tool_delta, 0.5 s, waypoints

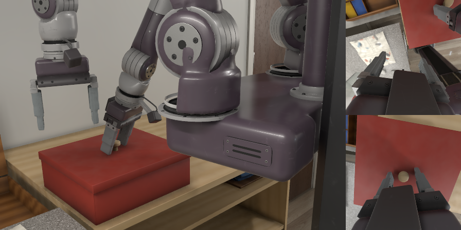R -154 340 914, -33 93 17, 45 0 89, 60. L -211 217 725, 1 100 0, 95 -1 31, 93. Base. Camera 456, -1 28 96, 100 2 0

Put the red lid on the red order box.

R506498466500501500513 L500500500 B500500500
